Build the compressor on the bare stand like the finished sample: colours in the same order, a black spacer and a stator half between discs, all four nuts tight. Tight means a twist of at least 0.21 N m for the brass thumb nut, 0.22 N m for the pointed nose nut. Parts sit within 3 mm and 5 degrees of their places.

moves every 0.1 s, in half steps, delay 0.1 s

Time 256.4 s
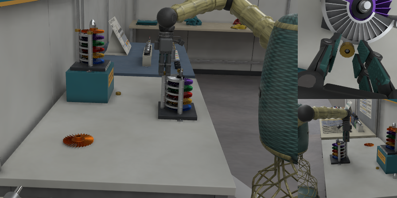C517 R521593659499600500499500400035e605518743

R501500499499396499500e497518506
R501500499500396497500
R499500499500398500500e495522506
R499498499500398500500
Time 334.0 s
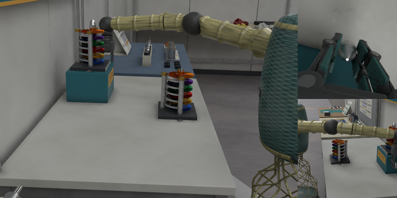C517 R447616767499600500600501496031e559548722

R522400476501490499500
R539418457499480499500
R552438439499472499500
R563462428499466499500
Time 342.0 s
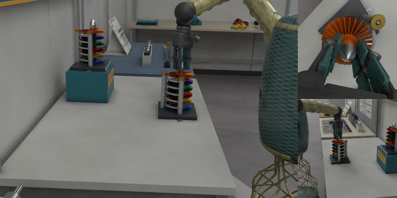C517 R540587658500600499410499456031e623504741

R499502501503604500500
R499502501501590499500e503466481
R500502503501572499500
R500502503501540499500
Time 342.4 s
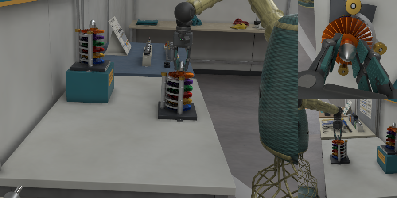C517 R540587658500600499403500525031e624497737

hold
hold
R500502503501498499510
R499504501501488499500
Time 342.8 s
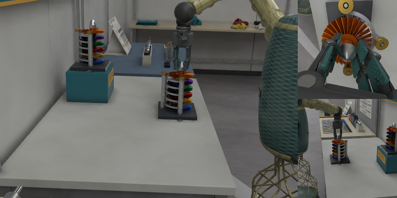C517 R540587658500600499407500536031e624495736

R499502499501470499500e492514509
R500498497500438500500
R500498497500410500500e494532519
R501500499500398500500
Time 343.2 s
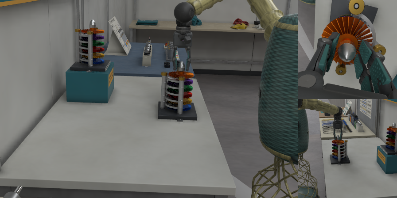C517 R539587658500600500400500502041e624498738

R499500499500396500500e492532517
R499500499500396500500
R500500500499396499500e494530513
R501500499499396499500e494532513
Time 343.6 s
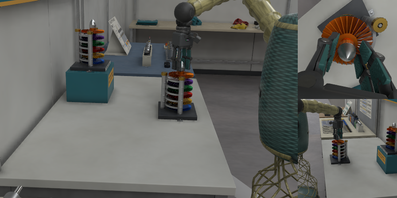C517 R539588658500600500428500431041e622504741

R501500499500396500500
R500500497500394500500e493526510
R500500497500396500500
R499500499500396500500e492524509
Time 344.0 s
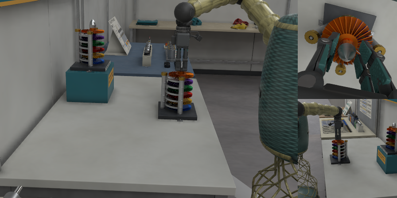C517 R540587658500600500499500400041e621511744

R500500500500396500500
R500500500500396500500e493524507
R501500499500396500500
R500500497500396500500
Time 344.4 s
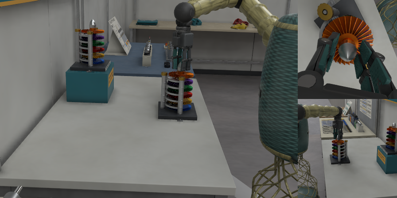C517 R539587658500600500563500422041e620516746

R500500497501396499500e492518506
R499498499501394499500
R500500500499394499500
R500500500499396499500e497516506
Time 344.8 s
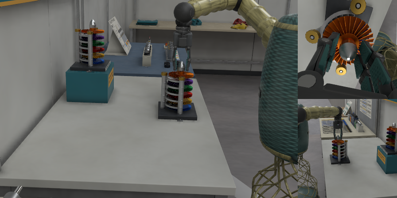C517 R539587658500600500600500490041e618519747

R501500499500396500500
R499500499500396500500e495518506
R500500497500396500500
R501500499499396499500
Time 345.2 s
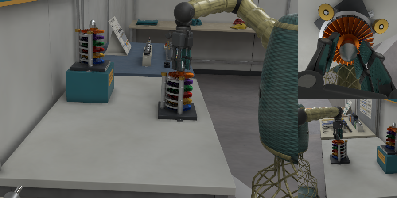C517 R539587658500600500571500571041e618523748

R501500499499394499500e497518506
R500500500500396500500
R499500499500408500500
R500500497500424500479
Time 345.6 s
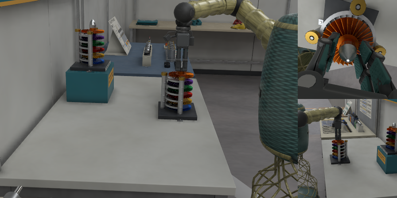C517 R540588658500600500509500600041e617526749

R500498497500464500500e497512503
R500498500500508500500
R500500497500552500500
R500500497500586500500
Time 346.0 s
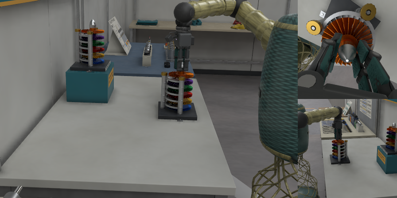C517 R539587658500600500486500599032e616528750

R500500497500602500500
R501500496500606500500e503488497
R501500496500608500500
R501500496500608500500
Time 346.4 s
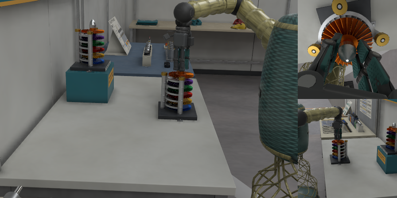C517 R539588659500600500557500582032e617524749

R501500496501608501500e504486496
R501500496501606501500
R500500494500606500500
R500500494500606500500e501484496
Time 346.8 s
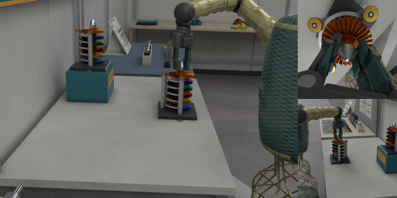C517 R540588659500600500598500518032e618521748

R500500494500608500500
R498500496499608501500
R498500496500606503500e505484494
R498500496501606501500
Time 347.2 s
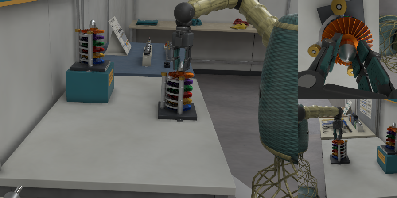C517 R540588658500600500582500442032e619517747

R498500496500608500500e504480493
R497500497500608503500
R497500497500606503500e505480491
R497500497501606501500
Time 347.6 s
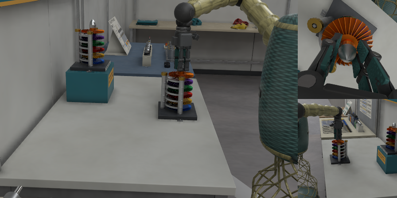C517 R540588658500600500516500401032e620513745

R497500497501608501500e504476490
R497500497501608501500
R497500500501606501500e505474488
R497498500501606501500
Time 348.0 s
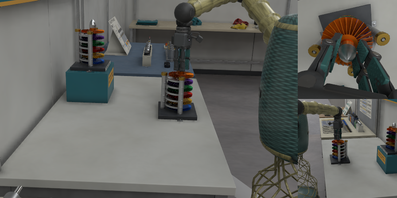C517 R540588658500600500442500419032e621508743

R497498500501608501500e505470486
R497498500501608501500
R499498499501606501500e505468483
R499498499501596501500
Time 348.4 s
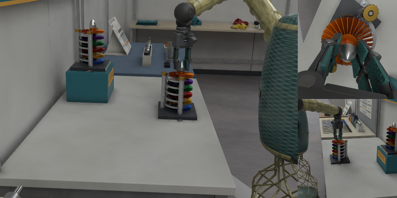C517 R540588658500600500403500475032e623502740

R500498500500582500500e505472486
R500498500500556500500
R500498500501526501500
hold
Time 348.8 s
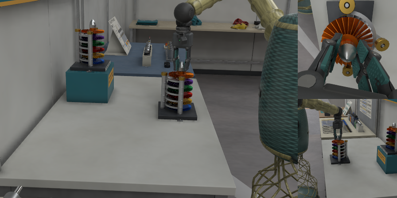C517 R540588658500600500406500535032e623496737

hold
hold
R500498500500498500510
R500498500500486500500
R500498500500468500500e499514507
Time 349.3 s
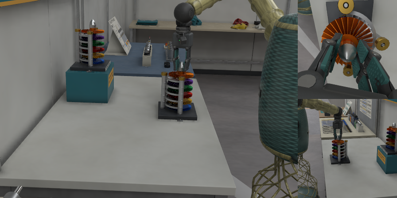C517 R540588658500600500407500536032e623496736

R499500499500438500500
R499502499500410500500e494534519
R499500499500398500500
R501500499500396500500e494534519
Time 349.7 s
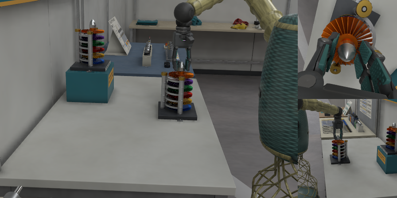C517 R539588658500600500402500483042e623500739

R501500499500396500500
R501502499499396499500e495532514
R499500499499394499500
R499500499500394500500e492528512
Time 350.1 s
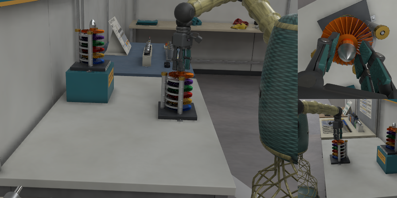C517 R540588658500600500443500418042e622507742

R500498497500396500500
R501500499500396500500e495524509
R500500500500396500500
R500500500500396500500e493524507
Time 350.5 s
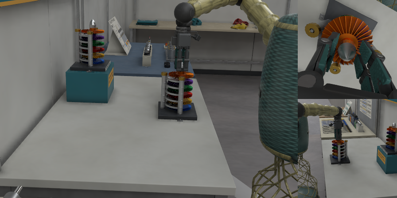C517 R539588658500600500509500400042e621512745

R500500497500396500500
R500500497500396497500e492522509
R501500499500394497500
R500500500500396500500
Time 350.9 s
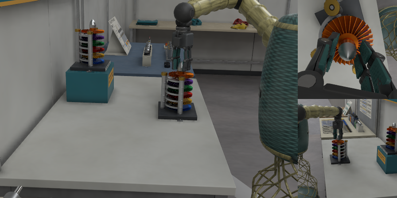C517 R539588658501600500583500444042e619517746

R500500500499396501500e497520506
R500498497500394500500
R499500499500396500500
R499500499500396500500e496516504
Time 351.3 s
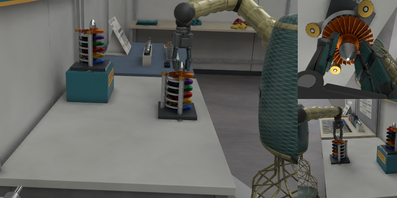C517 R539588658500600500598500520042e618521748

R501500499499396499500
R501500499499396499500e495520506
R500500500500394500500
R500500500500396500500
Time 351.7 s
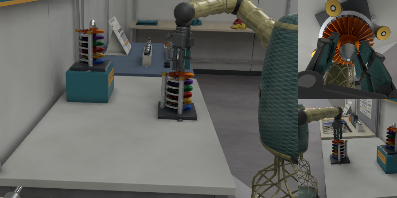C517 R539588658500600500556500583042e617524749

R500500497500396500500e496516504
R500500497500408500500
R500500500500424500478
R500498500500464500500
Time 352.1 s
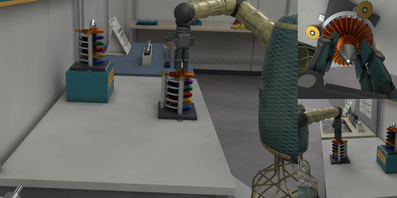C517 R539588658500600500486500599042e617527749

R501500499500508500500
R500500497500552500500
R500500497500586500500e500494497
R500500497500602500500
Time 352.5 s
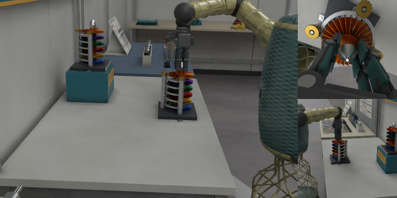C517 R540588658500600500493500600032e617526749

R500500497500608500500
R500500497500606500500e503484494
R500500497500606500500
R500500497500606500500e503484494
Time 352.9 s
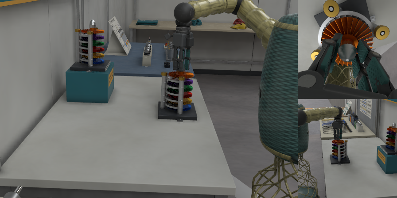C517 R540588658500600500572500569032e618524749

R498500496501606501500e501486496
R498500496501606501500
R498500496500606500500e503484494
R498500496500606500500
